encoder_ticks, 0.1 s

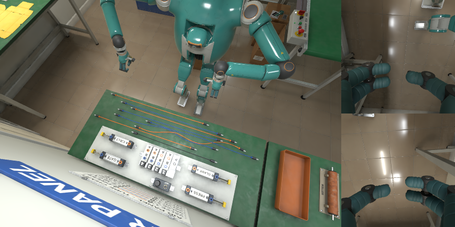R joints 61 100 -81 120 82 -61 39, 313 -442 50, 1 -7 -100, 100 0 1, 21, tips 0 -20 129, 12 18 131, -12 18 131. L joints 58 60 -62 131 69 -94 81, 313 196 54, 1 8 -100, -100 -2 -1, 22, tips 0 20 129, 12 -19 131, -12 -19 131. Torso joints 483. Base. Camera 891 160 955, -35 -18 -92, -36 93 -5
2742,3184,1127,3419,2980,1359,2492,21,0,-20,129,12,18,131,-12,18,131,2706,2730,1344,3533,2836,975,2971,22,0,20,129,12,-19,131,-12,-19,131,483,0,0,2048

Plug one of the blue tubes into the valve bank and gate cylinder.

2743,3183,1128,3418,2980,1357,2491,22,0,-20,130,12,19,131,-12,19,131,2706,2730,1345,3532,2837,976,2969,22,0,20,129,12,-20,131,-12,-20,131,483,37,14,2047
